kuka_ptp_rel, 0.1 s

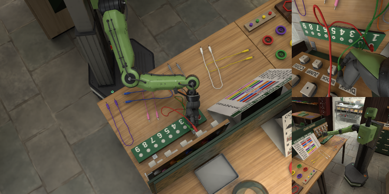R joints 9 58 82 -88 -98, 385 -717 975, -1 -100 7, -2 -7 -100, 1, tips 18 36 106, 18 57 108, 7 45 63, -10 43 56. Torso joints 692. Base. Camera 224 -1132 2512, -2 36 -93, 100 -8 -6

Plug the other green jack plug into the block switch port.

PTP_REL {A1 2.35, A2 -0.75, A3 -3.64, A4 -2.08, A5 0.22}
